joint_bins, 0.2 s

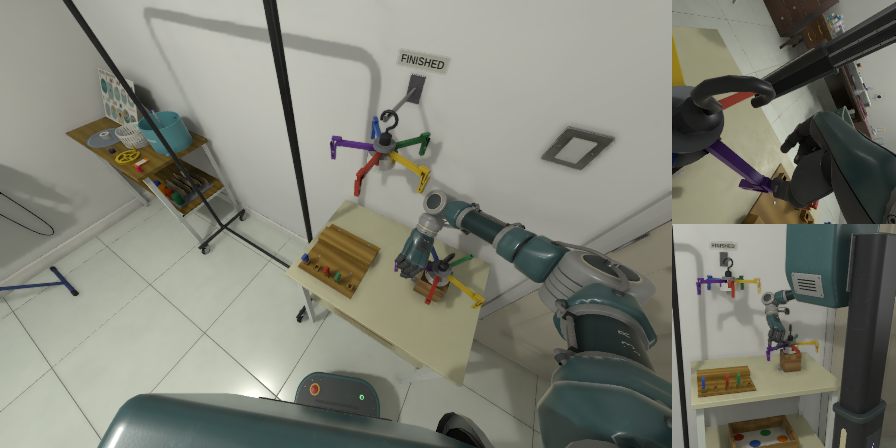R joints 62 39 -85 70 109 -92 -151, 466 -163 146, 3 31 -95, -99 13 1, 19, tips 10 23 124, 15 73 125, 6 43 74, -10 40 66, -21 39 60. Torso joints 841. Base. Camera 123 6 788, 60 8 -80, 13 -99 0

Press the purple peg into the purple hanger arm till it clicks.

127 126 128 125 127 129 126 64 130 127 128 128 128 128 128 128 128 128 128 128 128 128 128 128 128 128 128
